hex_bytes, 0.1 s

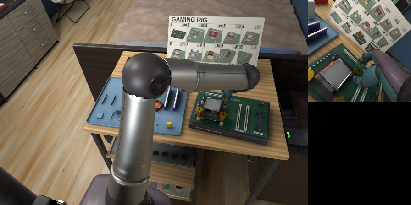R 232 666 621, 0 100 0, 12 0 99, 30, tips 15 24 124, 24 69 126, 6 69 126, -10 40 62, -22 40 57. Base. Camera 774, -6 73 68, 100 8 0

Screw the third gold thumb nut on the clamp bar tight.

7FC80C7FE802800651B35800800800800800800800800800800800800800800800800800800
